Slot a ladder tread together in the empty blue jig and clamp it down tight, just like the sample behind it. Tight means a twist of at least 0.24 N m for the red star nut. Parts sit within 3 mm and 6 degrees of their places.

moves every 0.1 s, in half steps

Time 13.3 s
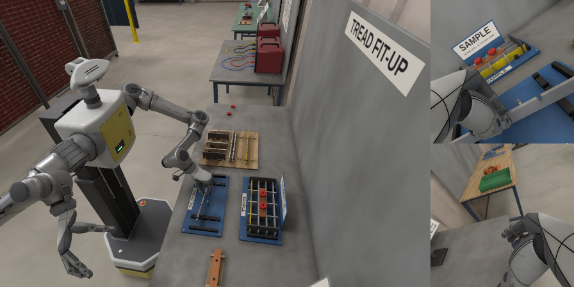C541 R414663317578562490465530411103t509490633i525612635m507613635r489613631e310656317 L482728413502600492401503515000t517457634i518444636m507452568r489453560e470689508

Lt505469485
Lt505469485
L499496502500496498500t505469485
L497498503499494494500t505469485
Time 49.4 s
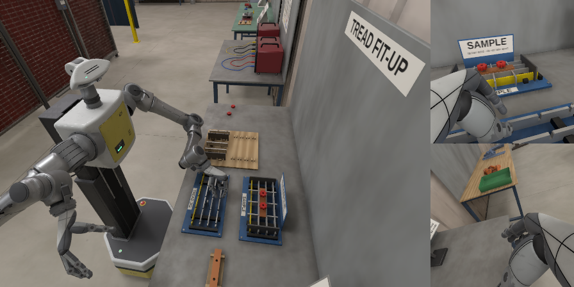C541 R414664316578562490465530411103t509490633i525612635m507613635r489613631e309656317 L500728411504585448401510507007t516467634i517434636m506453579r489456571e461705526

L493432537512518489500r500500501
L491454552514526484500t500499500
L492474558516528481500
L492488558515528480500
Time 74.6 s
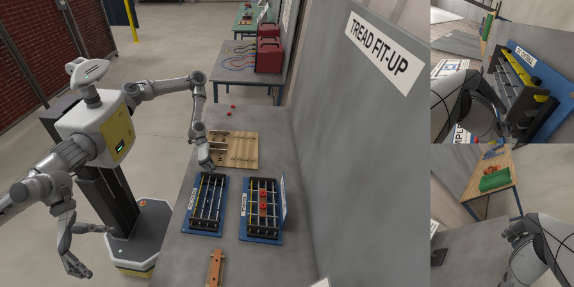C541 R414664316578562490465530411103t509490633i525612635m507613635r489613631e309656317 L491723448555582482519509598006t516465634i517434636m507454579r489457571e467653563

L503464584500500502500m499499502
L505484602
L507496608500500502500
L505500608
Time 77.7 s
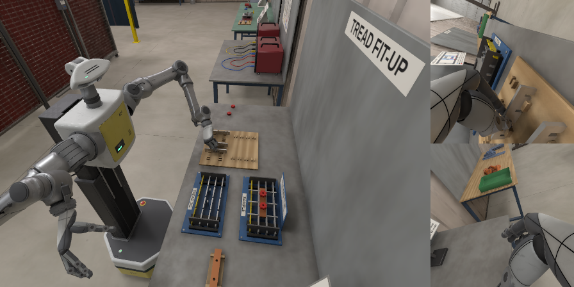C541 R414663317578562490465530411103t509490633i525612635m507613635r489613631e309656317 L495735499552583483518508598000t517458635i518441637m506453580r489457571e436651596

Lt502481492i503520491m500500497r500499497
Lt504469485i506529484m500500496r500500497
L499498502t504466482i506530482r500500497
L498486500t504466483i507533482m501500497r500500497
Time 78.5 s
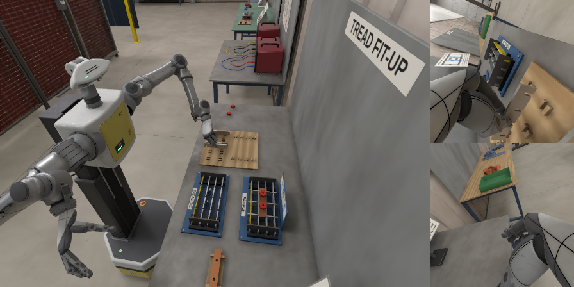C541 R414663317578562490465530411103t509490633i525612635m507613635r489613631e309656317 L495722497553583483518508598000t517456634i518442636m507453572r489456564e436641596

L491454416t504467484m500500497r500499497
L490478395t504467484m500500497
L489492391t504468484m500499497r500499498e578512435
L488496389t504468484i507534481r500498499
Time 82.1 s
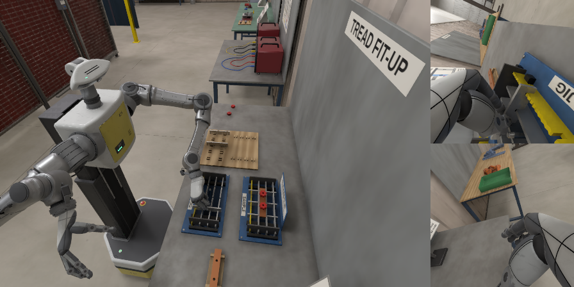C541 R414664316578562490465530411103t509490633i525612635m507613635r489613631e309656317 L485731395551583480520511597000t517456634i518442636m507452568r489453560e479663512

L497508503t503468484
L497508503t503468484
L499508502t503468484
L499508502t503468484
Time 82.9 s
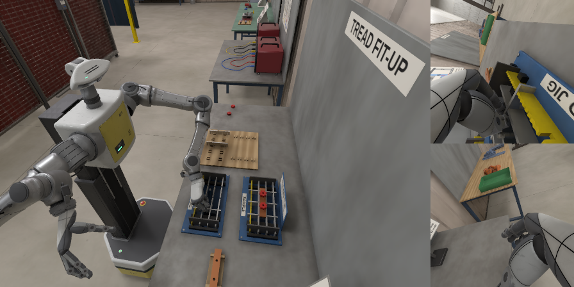C541 R414663317578562490465530411103t509490633i525612635m507613635r489613631e309656317 L484735395551583480520511597000t517456634i518442636m507452568r489453560e478666511

Lt503468484
Lt503468484
L499498502t503468484
Lt503468484
Lt503468484
Lt503468485
Lt503468485
Lt503468484
Lt503468484
Lt503468484
Lt503470485i507533482
Lt501485494i503517493
Lt500501500i501500500
Li500499500
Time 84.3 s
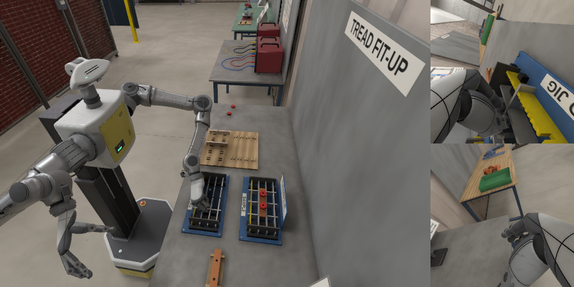C541 R414664316578562490465530411103t509490633i525612635m507613635r489613631e309656317 L484735395551583480520511597000t517457634i518441636m507452568r489453560e478666511

hold
Lt500500499i499500500
Lt500501500i500499500
Lt499505500i499495499m500500501r500501501
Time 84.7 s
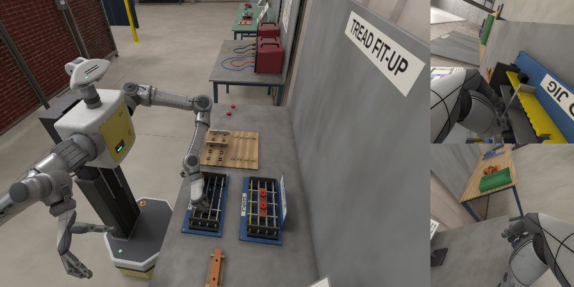C541 R414664316578562490465530411103t509490633i525612635m507613635r489613631e309656317 L484735395551583480520511597000t517459634i517439636m507452568r489453560e478666511

Lt498509500i499493498m500502504r500502505
Lt498509500i499494499m500501508r500503507
Lt499510500i500498500m500500505r500502507
L501490506t498510501m500500503r500501505
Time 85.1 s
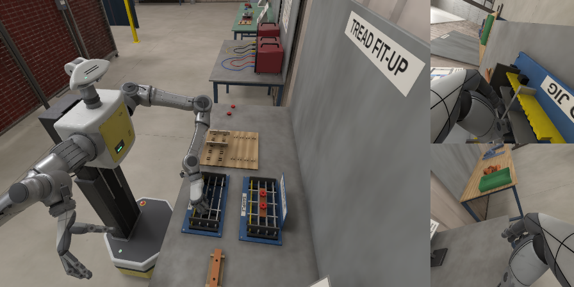C541 R413664316578562490465530411103t509490633i525612635m507613635r489613631e309656317 L484735394551583480520511597002t517461633i517433635m507453575r489456567e478666511

L501480506t498511502m500500502r500500503
L504458509r500500502
L505432513t498511502m500500502
L505430536m499500502
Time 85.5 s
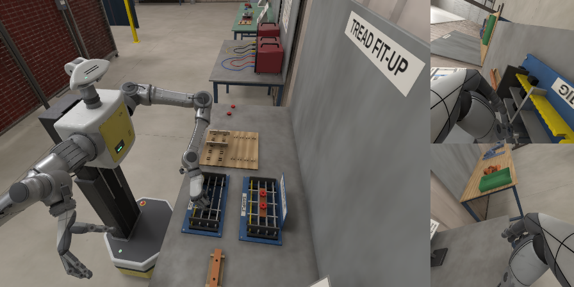C541 R414663317578562490465530411103t509490633i525612635m507613635r489613631e310656317 L484727396552583480519511597011t515470634i517434635m507453577r489457571e479659512

L505444567t500498500m499500502
L505464594t501494500m500500502e498456581
L506484606t501493500m500500502
L507496610502500500500
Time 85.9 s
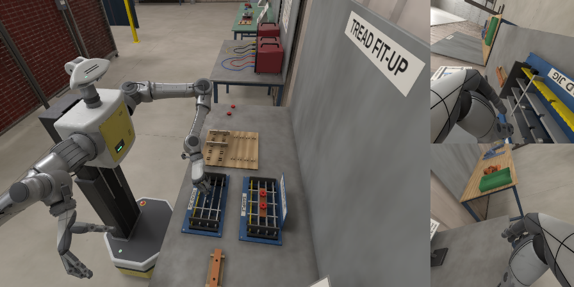C541 R414663317578562490465530411103t509490633i525612635m507613635r489613631e309656317 L486718413552583480520511597008t516467635i517434635m507453579r489456571e479650530

L507502610
L507502610
L507500610
L507500610
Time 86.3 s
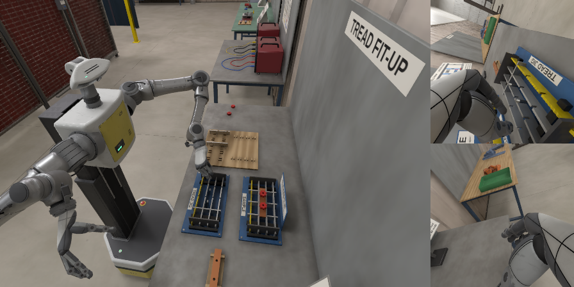C541 R414664316578562490465530411103t509490633i525612635m507613635r489613631e309656317 L489719436552583481520510597006t516465635i517434635m507453580r489456571e473648552

L507500610502498501500
L507502610e449472590
L507502610
L507500610
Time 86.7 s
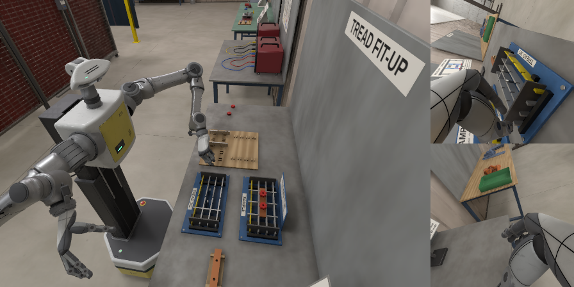C541 R414664316578562490465530411103t509490633i525612635m507613635r489613631e309657317 L491719459552583482519510598006t516465635i517434635m507453580r489457571e462644572

L507500610
L507500610
L508502612
L507502610502498500500
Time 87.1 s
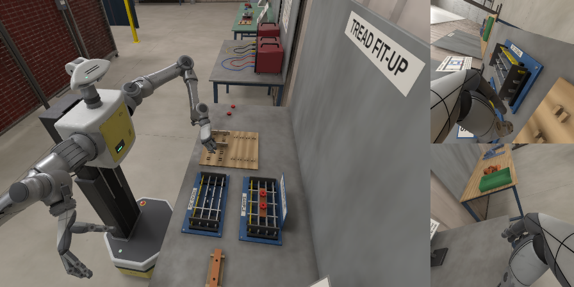C541 R414663317578562490465530411103t509490633i525612635m507613635r489613631e309657317 L493719482552583482519510598006t516465635i517434635m507453580r489457571e446640589

L507500608
L509502607
L508508605
L506522589
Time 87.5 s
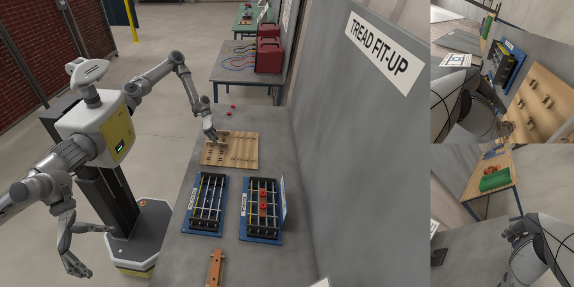C541 R414663317578562490465530411103t509490633i525612635m507613635r489613631e309656317 L496719505553583482518509598006t516465635i517434635m507453580r489457571e431636599

L504538565
L503542536
L502536514
L499522502
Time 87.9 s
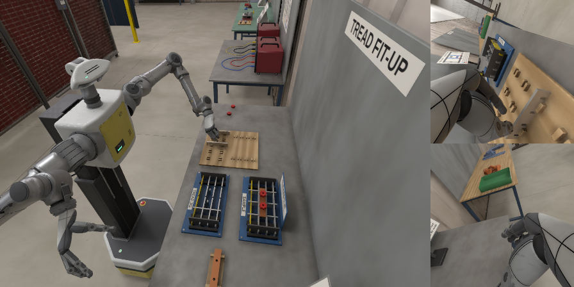C541 R414663317578562490465530411103t509490633i525612635m507613635r489613631e309656317 L497727514552583483518509598006t516465635i517434635m507453580r489457571e428641601

hold
L496500499
hold
hold
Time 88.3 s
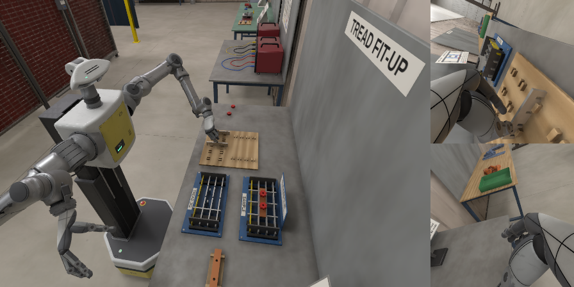C541 R414663317578562490465530411103t509490633i525612635m507613635r489613631e309656317 L497729514552583483518509598006t516465635i517434635m507453580r489457571e428642601

L500502500
L500508500
L500516500502500500500
L500522500t500499500i499499501
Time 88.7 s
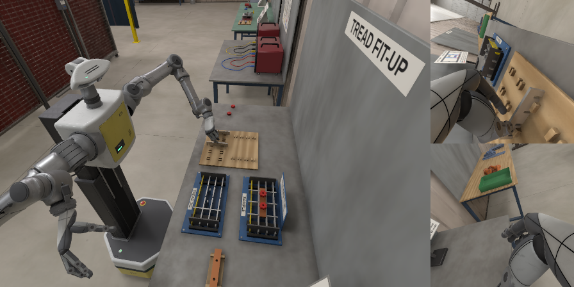C541 R414663317578562490465530411103t509490633i525612635m507613635r489613631e310656317 L497731514552583483518508598006t516465635i517434635m507453580r489457571e429643601

L500522500t501496500i500502501
L498518500t501494500i500505500
L498510500t501494500i501507500
L498504500t501495500i501507500
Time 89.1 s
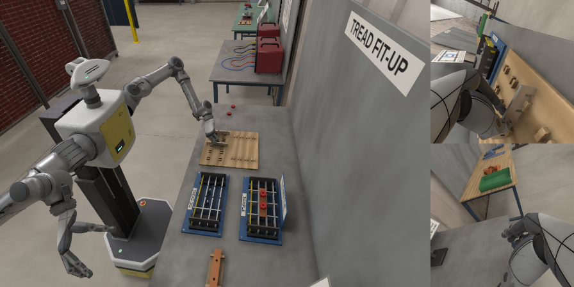C541 R414663317578562490465530411103t509490633i525612635m507613635r489613631e309656317 L497735514553583483518508598000t517460635i517438636m507453580r489457571e429647601

Lt501495500i501507500
Lt500493498i501509497
Lt502480492i504520491m500500497r500500498
Lt504468484i506529484r500500497
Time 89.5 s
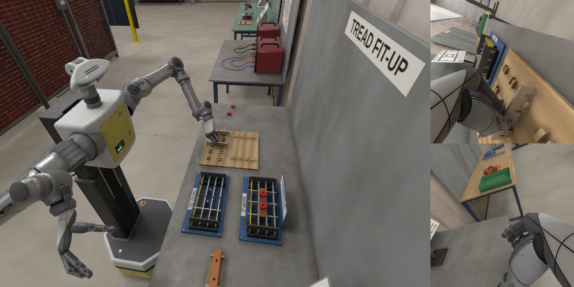C541 R414663317578562490465530411103t509490633i525612635m507613635r489613631e309656317 L497735514553583484518508598000t517458635i520442637m507453579r489456570e429647601

Lt504466482i504531481m500500496r500500497
L498492500t504468484i502535480m500500497r500500497
L498476500t504469484m500500497r500500497
L498452499t504468484i506534482m500500497r500500497
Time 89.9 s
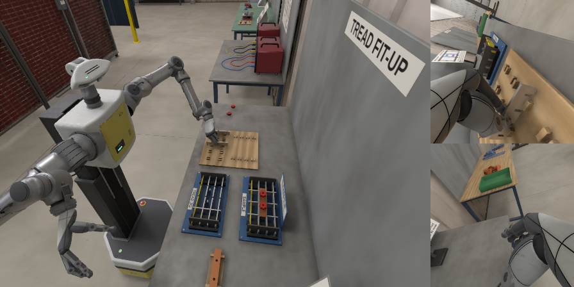C541 R414663317578562490465530411103t509490633i525612635m507613635r489613631e309656317 L497733514553584484518508598000t517456634i518442636m507453575r489456566e429645601

L498428492t504467484m500500497r500499497
L495428466t504467484m500500497r500499497
L492444430t504467484m500500497r500499497
L490468405t505467484m500500497
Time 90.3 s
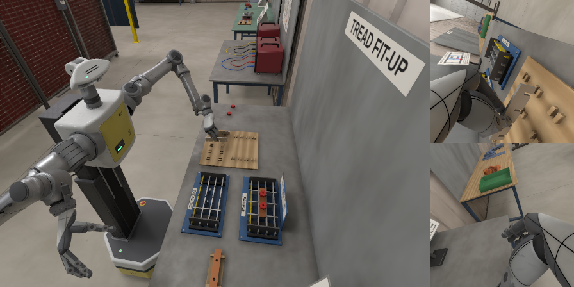C541 R413663317578562490465530411103t509490633i525612635m507613635r489613631e309656317 L496720506553583484518508598000t517456634i518442636m507453571r489455562e432635598

L489486393t505467484m500499498r500499498
L489496391t505467484m500499498
L489496391t505467484m500499499r500498499
L486496390t505467484
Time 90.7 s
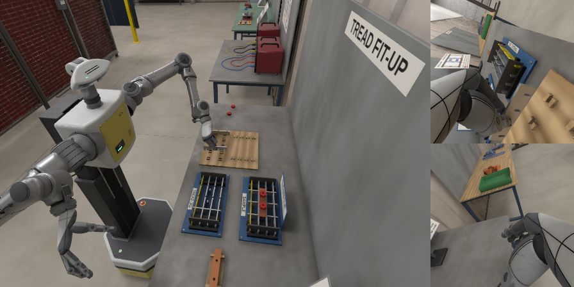C541 R414663317578562490465530411103t509490633i525612635m507613635r489613631e310656317 L494719483552584484518508598000t517456634i518442636m507452568r489454560e447637588

L486496390t505467484
L487498392t505467484
L489498391t505467484
L489498391t505467484
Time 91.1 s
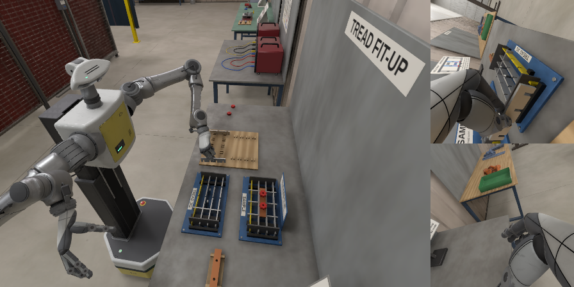C541 R414663317578562490465530411103t509490633i525612635m507613635r489613631e309656317 L492719459552584484518507598000t517456634i518442636m507452568r489453560e462642571

L487496392t505467484e561514406
L489496391t505467484e555514399
L489496391t505467483e548514395
L489496391t505467483e541514395
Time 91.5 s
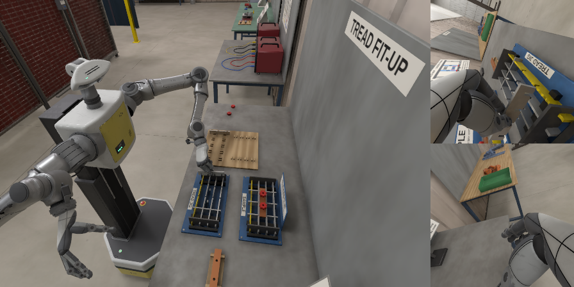C541 R414664316578562490465530411103t509490633i525612635m507613635r489613631e310657317 L489719436552584484518507598000t517456634i518442636m507452568r489453560e474644549

L487498392t505467484e532514391
L490508404t505467484e527524402
L491522424t505467484e515532422
L494528452t505467484
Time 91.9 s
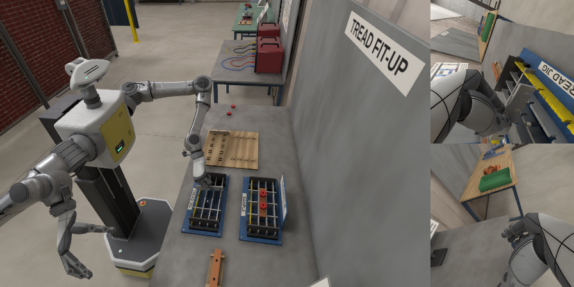C541 R414664316578562490465530411103t509490633i525612635m507613635r489613631e309656317 L487721415552584484518507598000t517456634i518442636m507452568r489453560e479648529

L497530478t505467484
L499522496t505467483
Lt505467483
Lt505467484
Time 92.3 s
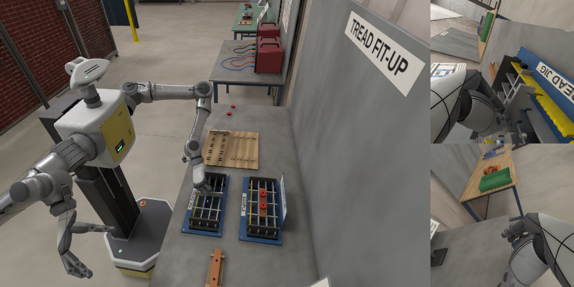C541 R414663317578562490465530411103t509490633i525612635m507613635r489613631e309656317 L487726412553584484518508598000t517456634i518442636m507452568r489453560e479653525

Lt505467484
Lt505467484
Lt505467483
Lt505467483
L497496505t505467484
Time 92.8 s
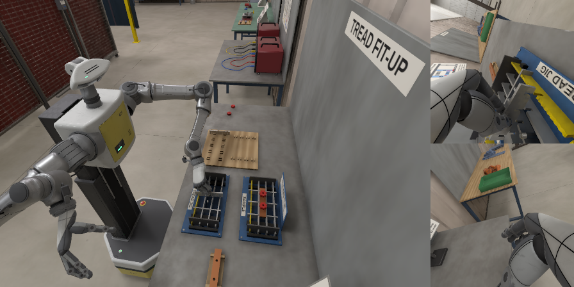C541 R414664316578562490465530411103t509490633i525612635m507613635r489613631e309656317 L487726412553583484518508598000t517456634i518442636m507452568r489453560e479653526

Lt505467484
Lt505467484
L499498502t505467484
Lt505467483
Lt505467483
L499498502500502502500t505467484
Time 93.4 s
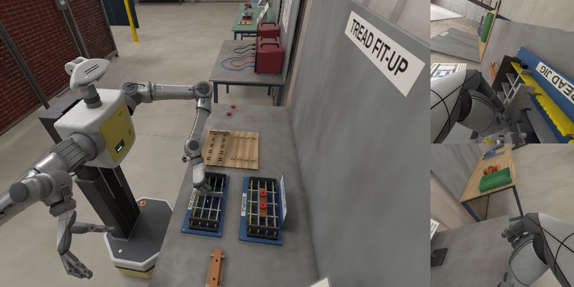C541 R414664316578562490465530411103t509490633i525612635m507613635r489613631e309656317 L487726412552584484518508598000t517456634i518442636m507452568r489453560e479653526

L499500502501504504500t505467484
L500502502501504504500t505467484
L500502502501504504500t505467483
L498504500t505467483
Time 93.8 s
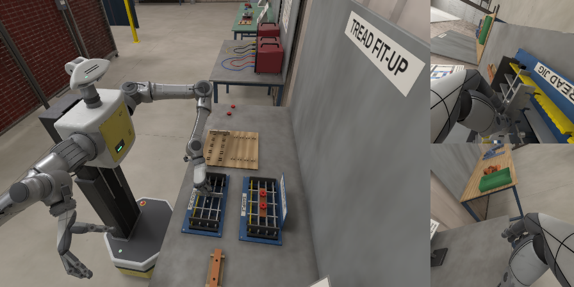C541 R414664316578562490465530411103t509490633i525612635m507613635r489613631e309656317 L487727412549585483521507597000t517456634i518442636m507452568r489453560e479652526

L498506500t505467484
L497508503t505467484
L499508502t505467484
L499508502t505467483
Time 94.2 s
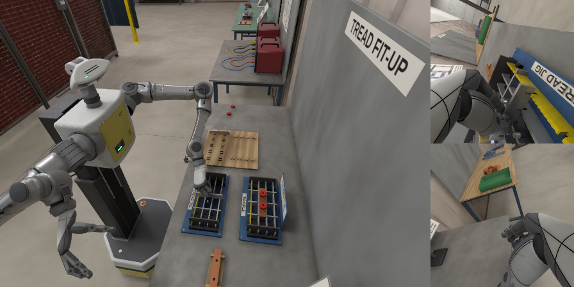C541 R414663316578562490465530411103t509490633i525612635m507613635r489613631e309656317 L487729412549585483521507597000t517456634i518442636m507452568r489453560e479654526

L499508502t505467483
L497508503t505467484
L497508503t505467484
L499508502t505467484
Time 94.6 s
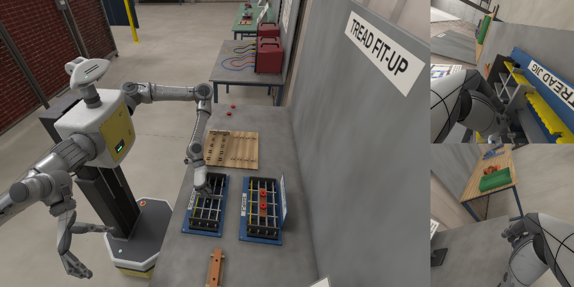C541 R414664316578562490465530411103t509490633i525612635m507613635r489613631e309656317 L487731412549585483521507597000t517456634i518442636m507452568r489453560e479656526

L498508500t505467484
L498508500t506467483
L499508502t506467483
L499508502t506467483
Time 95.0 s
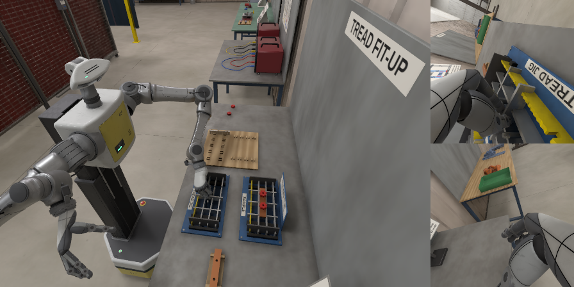C541 R414664316578562490465530411103t509490633i525612635m507613635r489613631e309656317 L487734412549585483521507597000t517456634i518442636m507452568r489453560e479659525

L499508502t506467484
L497508503t506467484
L497506503t506467484
L499502502t506467483
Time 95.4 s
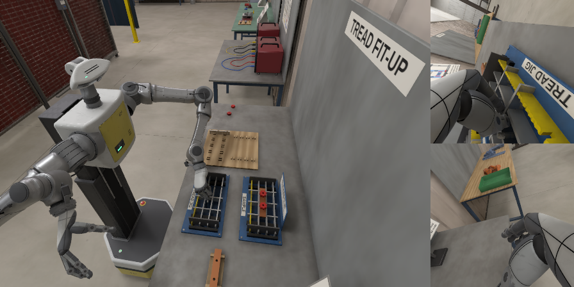C541 R414663316578562490465530411103t509490633i525612635m507613635r489613631e309656317 L487735412549585483521507597000t517456634i518442636m507452568r489453560e479661526

Lt506467483
Lt506467484
Lt506467484
L499498502t506467484
Lt506467484
Lt506467483
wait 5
Lt505470486i506531484
Lt502486495i502515494
Lt500501500i501500500
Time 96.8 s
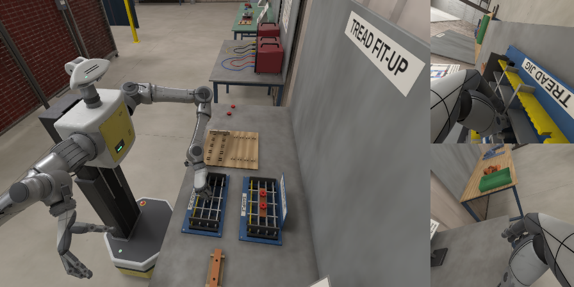C541 R414664316578562490465530411103t509490633i525612635m507613635r489613631e309656317 L487735412549585483521507597000t517457634i517441636m507452568r489453560e479661526

Li500499500
hold
Lt500500499i500500499
Lt500501500i500499500
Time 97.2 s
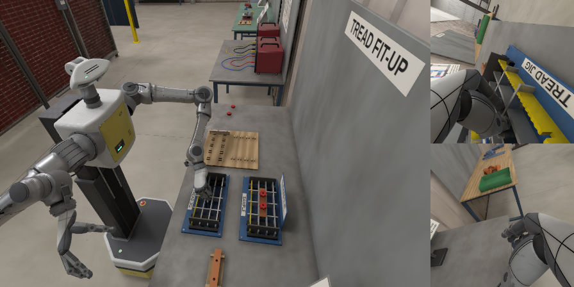C541 R414664316578562490465530411103t509490633i525612635m507613635r489613631e309656317 L487735412549585483521507597000t517458634i518439636m507452568r489453560e479661526

Lt499505500i499495500m500500502r500501502
Lt499509500i499493499m500499504r500502505
Lt498509500i499495499m500500505r500501506
Lt498510501i499498500m500502507r500501506
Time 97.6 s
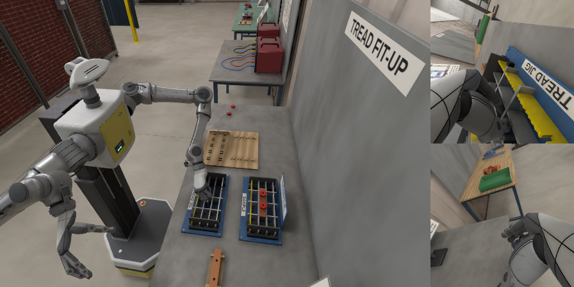C541 R414664316578562490465530411103t509490633i525612635m507613635r489613631e309656317 L486735411549585483521507597001t517460633i517435635m507452573r489455566e479661525

Lt498510501m500501506r500501505
Lt498511501m500500502r500502504
L503490505t498511501m500500502r500501503
L503480505t498512502m500500502
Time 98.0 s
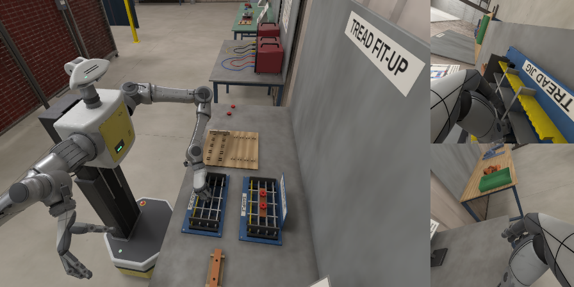C541 R414664316578562490465530411103t509490633i525612635m507613635r489613631e309656317 L486734411549585483521507597003t517462632i517434636m507453578r489456571e479660525

L504454509t498512502
L506428515t498512503m500500502
L506430540t498509502
L506444573t501496500
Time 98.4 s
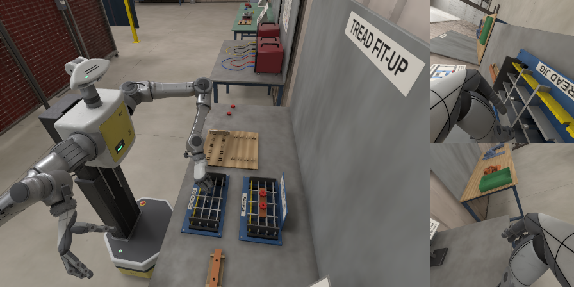C541 R414664317578562490465530411103t509490633i525612635m507613635r489613631e310656317 L487723415550585483521507598015t514474635i517433636m507453580r489456571e479649529

L506466597t501492499
L506486606500500498500t501492499e473476598
L507498610
L509500609
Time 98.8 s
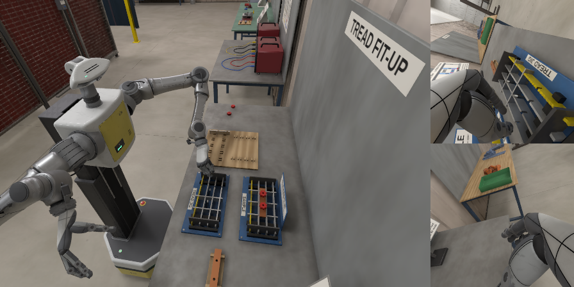C541 R414663317578562490465530411103t509490633i525612635m507613635r489613631e309656317 L490718440551584482521508597007t516466634i517433636m507453580r489456571e474644550

L510502611
L509500609500498500500
L508500612
L508500612
